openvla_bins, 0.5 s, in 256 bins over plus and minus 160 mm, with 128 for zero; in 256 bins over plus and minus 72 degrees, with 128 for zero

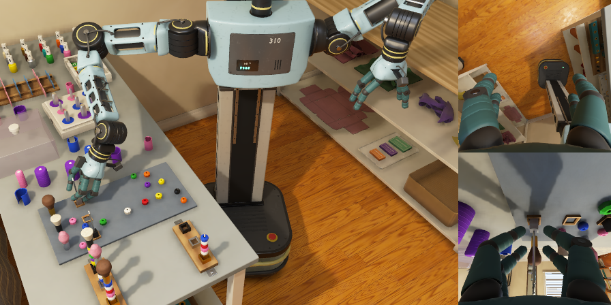R -444 117 1352, -52 79 33, 52 60 -61, 26, tips 18 -21 131, 19 21 131, -19 21 131, -19 -20 131. L 400 -139 1226, -4 73 68, -99 4 -10, 112, tips 19 66 131, 19 -66 131, -19 -66 131, -19 66 131. Base. Camera 1076, 4 -73 -68

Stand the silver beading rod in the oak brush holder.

120 136 129 128 128 128 21 128 134 128 128 121 128 128 121 128 128 133 128 128 128 128 128 128 128 255 128 128 128 128 128 128 128 128 128 128 128 128 128 128 128
